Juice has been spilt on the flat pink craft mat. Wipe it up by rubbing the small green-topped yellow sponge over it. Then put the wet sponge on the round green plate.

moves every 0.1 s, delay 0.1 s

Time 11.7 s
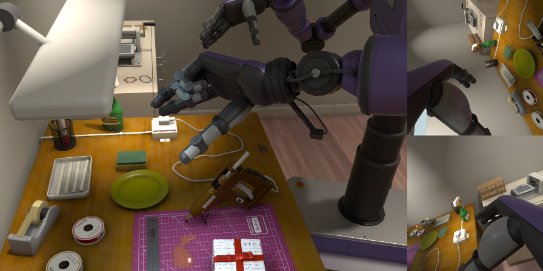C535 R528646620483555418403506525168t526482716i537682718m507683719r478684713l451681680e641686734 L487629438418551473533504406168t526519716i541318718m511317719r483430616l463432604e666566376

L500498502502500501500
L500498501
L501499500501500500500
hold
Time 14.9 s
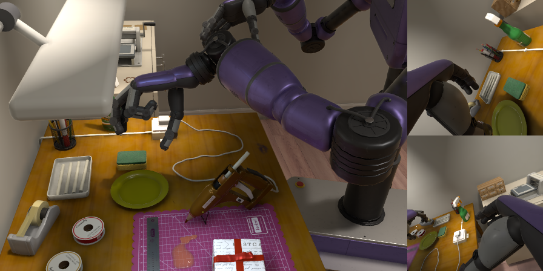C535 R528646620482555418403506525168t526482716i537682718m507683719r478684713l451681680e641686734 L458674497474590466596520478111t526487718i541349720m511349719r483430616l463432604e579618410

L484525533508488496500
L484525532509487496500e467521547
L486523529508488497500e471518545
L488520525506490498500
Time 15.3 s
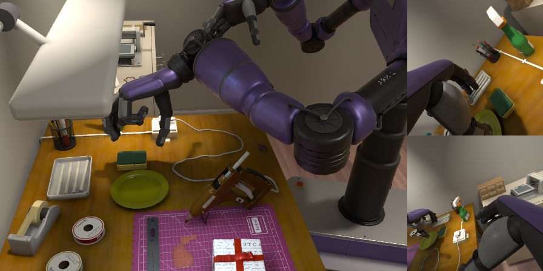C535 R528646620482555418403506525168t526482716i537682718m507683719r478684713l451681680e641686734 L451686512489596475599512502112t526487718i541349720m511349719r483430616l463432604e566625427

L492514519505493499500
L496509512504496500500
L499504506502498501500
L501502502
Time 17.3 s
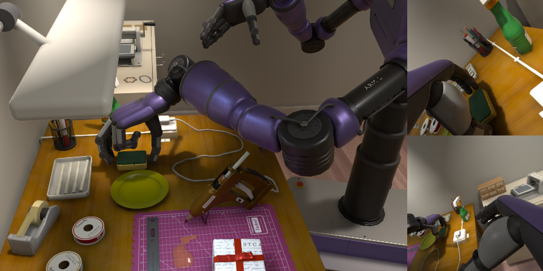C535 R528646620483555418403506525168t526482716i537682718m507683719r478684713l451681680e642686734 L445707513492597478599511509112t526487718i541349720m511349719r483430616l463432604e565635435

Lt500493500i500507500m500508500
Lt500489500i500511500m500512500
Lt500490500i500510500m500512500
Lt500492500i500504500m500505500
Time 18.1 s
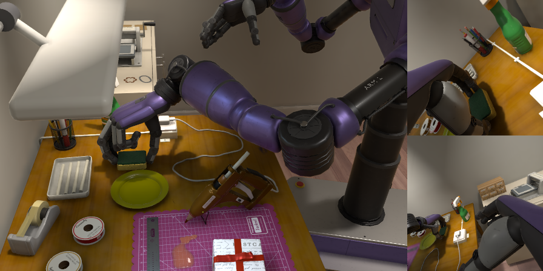C535 R528646620483555418403506525168t526482716i537682718m507683719r478684713l451681680e642686734 L445707513492597478599511509089t527477718i541362720m511362719r483430616l463432604e565635435

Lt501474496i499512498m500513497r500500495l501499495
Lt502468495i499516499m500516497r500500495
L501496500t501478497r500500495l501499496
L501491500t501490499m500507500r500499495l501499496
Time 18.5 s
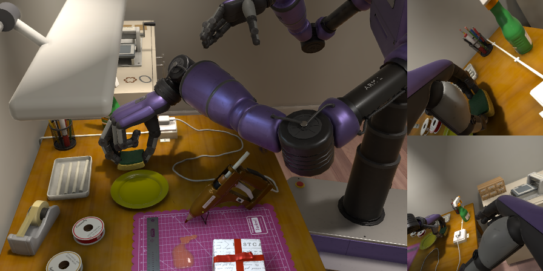C535 R528646620483555418403506525168t526482716i537682718m507683719r478684713l451681680e642686734 L445707513491597478599511509057t527456716i540372719m511375717r483430610l463431599e565635435

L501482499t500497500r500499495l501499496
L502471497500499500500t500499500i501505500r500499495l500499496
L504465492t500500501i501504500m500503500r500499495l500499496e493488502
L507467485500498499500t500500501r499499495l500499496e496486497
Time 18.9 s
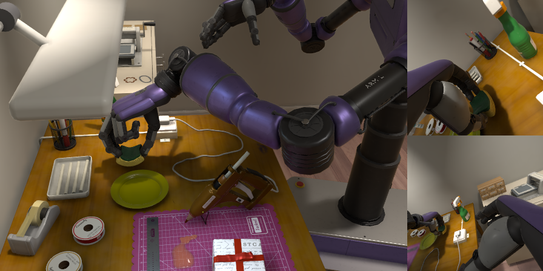C535 R528646620483555418403506525168t526482716i537682718m507683719r478684713l451681680e641686734 L446694511491597478599512510060t526461718i542374719m511377718r483429603l463429593e565631433

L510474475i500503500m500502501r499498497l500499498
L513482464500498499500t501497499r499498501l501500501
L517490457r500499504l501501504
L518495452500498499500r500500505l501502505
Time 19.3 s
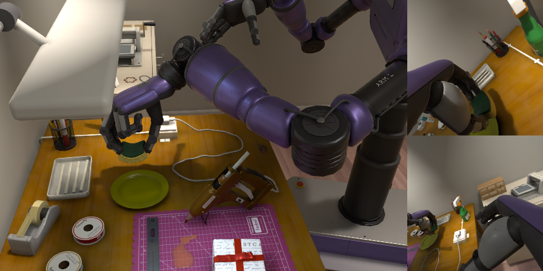C535 R528646620483555418403506524168t526482716i537682718m507683719r478684713l451681680e641686734 L451688498491597478599512512062t526464718i542374720m511377720r483427603l462429593e571626421

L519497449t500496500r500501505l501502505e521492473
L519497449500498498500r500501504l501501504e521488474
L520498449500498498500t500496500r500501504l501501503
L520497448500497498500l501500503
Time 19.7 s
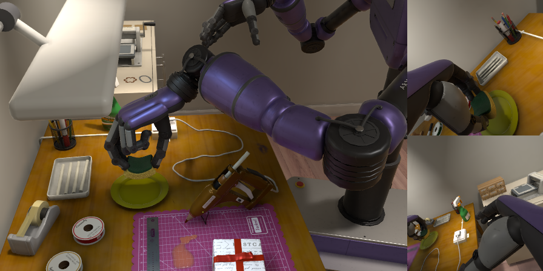C535 R528646620483555418403506524168t526482716i537682718m507683719r478684713l451681680e641686734 L459687477491597478598512514064t526465718i542374720m511377720r483429609l463431599e585620405

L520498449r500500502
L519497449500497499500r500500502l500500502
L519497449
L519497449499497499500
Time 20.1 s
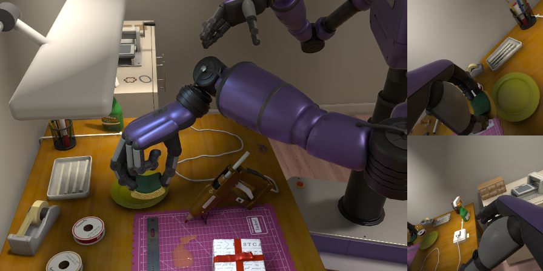C535 R528646620483555418403506524168t526482716i537682718m507683719r478684713l451681680e641686734 L468686452492597478598512517064t526465718i542374720m511377720r483429612l462431602e601613393

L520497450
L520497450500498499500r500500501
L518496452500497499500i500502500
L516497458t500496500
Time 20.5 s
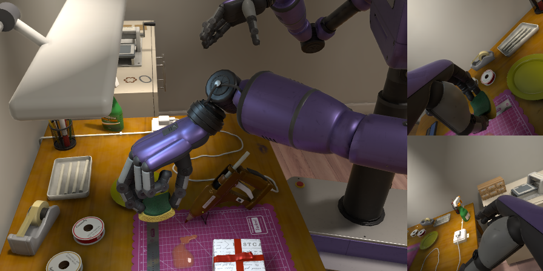C535 R528646619483555418403506524168t526482716i537682718m507683719r478684713l451681680e641686734 L475685434493597478597511520064t526465718i542374720m511377720r483429613l462431602e616604383

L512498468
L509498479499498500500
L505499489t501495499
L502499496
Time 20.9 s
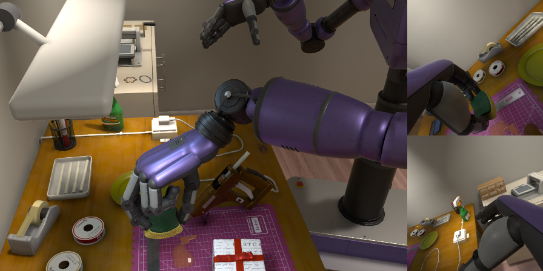C535 R528646620483555418403506525168t526482716i537682718m507683719r478684713l451681680e641686734 L479684424494597478597511521065t526466719i542373720m511377720r483429613l462431602e623599380

Ll501500501
hold
hold
L504503498
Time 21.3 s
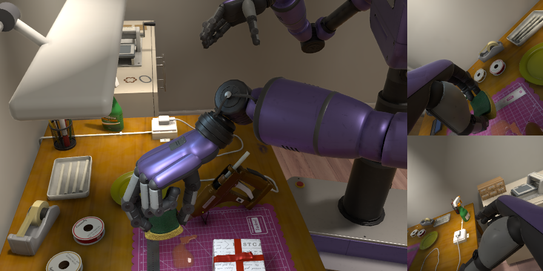C535 R528646620483555418403506525168t526482716i537682718m507683719r478684713l451681680e641686734 L479684423494597478597511522065t526466718i542373720m511377720r483429613l463431603e623599380

L508509495500498500500
L514517489500496500500
L518523484500494500500
L520527483500493500500
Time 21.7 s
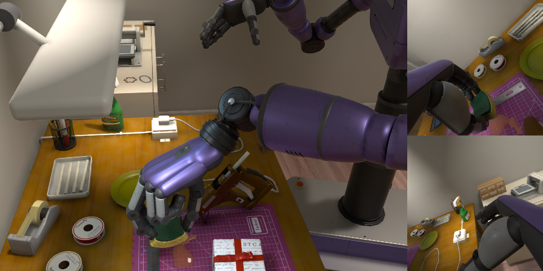C535 R528646620483555418403506525168t526482716i537682718m507683719r478684713l451681680e641686734 L484691419496597477596511527065t526466718i542373720m511377720r483429613l463431603e626598380

L518527485500494500500
L513526490
L508522494
L505518498
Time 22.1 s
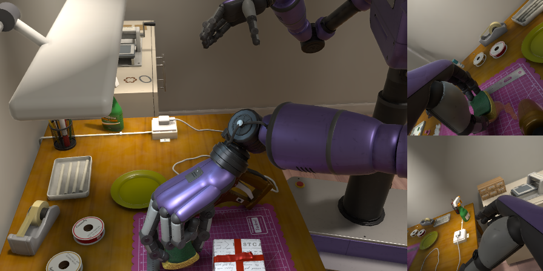C535 R528646620483555418403506525168t526482716i537682718m507683719r478684713l451681680e641686734 L490704414497597477594511532065t526466718i542373720m511377720r483429613l463431603e628598379

L503514502
L504507509500503500500
L506503516500507500500
L507501523500510500500
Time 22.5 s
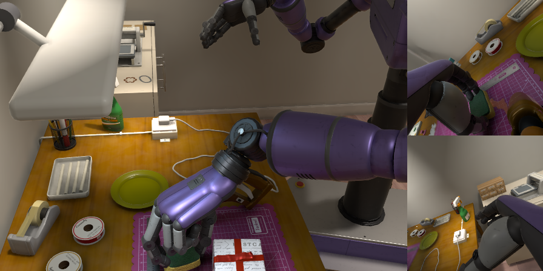C535 R528646620483555418403506525168t526482716i537682718m507683719r478684713l451681680e641686734 L491706418495597477595511528066t526466718i542372720m511375720r483429613l463431603e628598379

L506501527500512499500
L505501527501512499500
L503501523501510500500
L503500514
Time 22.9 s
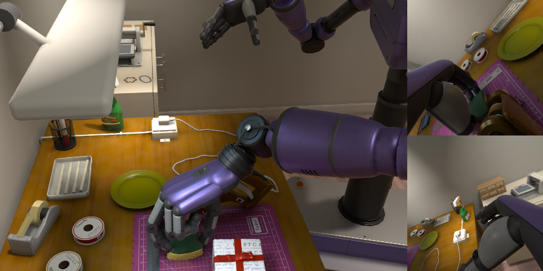C535 R528646620483555418403506525168t526482716i537682718m507683719r478684713l451681680e641686734 L492707429491597477599511510066t525466718i542373720m511375720r483429613l463431603e629598379

L502500504
L500500491502496499500
L499500480502491499500
L498500474501489500500
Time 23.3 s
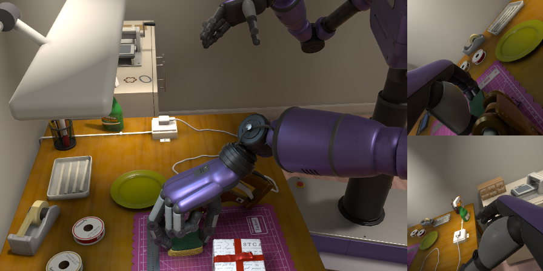C535 R528646620482555418403506525168t526482716i537682718m507683719r478684713l451681680e641686734 L491707424494597478598511519066t526467718i542373720m511376720r483429613l463431603e628598379

L497500472500489500500
L497500474499490500500m500502499
L497500481499492500500
L500500493499497500500
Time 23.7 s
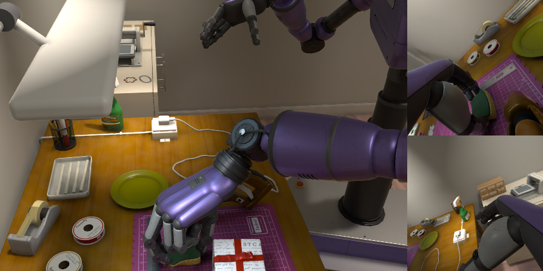C535 R528646620482555418403506525168t526482716i537682718m507683719r478684713l451681680e641686734 L490707415497598478594510532066t526467718i542373720m511376719r483429613l463431603e628599379

L502499505499503500500
L505499516499507500500
L506500524499510500500
L506500528500512501500
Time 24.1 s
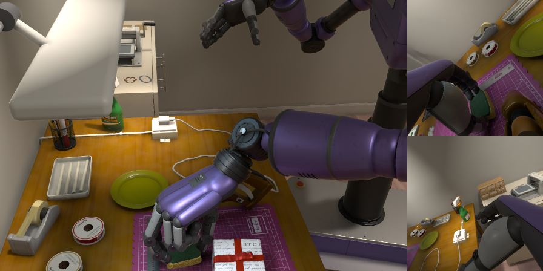C535 R528646620483555418403506525168t526482716i537682718m507683719r478684713l451681680e641686734 L491707421495597477597510523067t526466718i542372720m511375719r483429613l463431603e628598379

L505501527500512500500
L503501520500509500500
L502501513
L502501500502499500500
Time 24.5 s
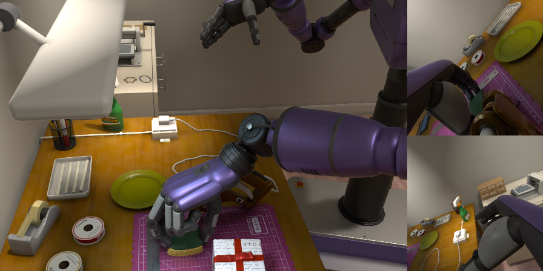C535 R528646620483555418403506525168t526482716i537682718m507683719r478684713l451681680e641686734 L492707429491597477599511510067t525466718i542373720m511375719r483429613l463431603e628598379

L501500489502495499500
L500499484501493499500
L500497483501493500500
L501491488500495500500
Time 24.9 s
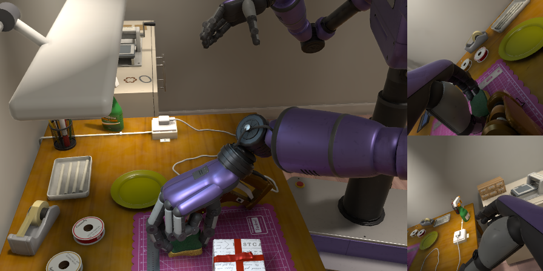C535 R528646620483555418403506525168t526482716i537682718m507683719r478684713l451681680e641686734 L492706424494597478598510519067t526467718i542373720m511375719r483429613l463431603e629598379

L501483493
L497477502
L492475509
L483475518e471519510
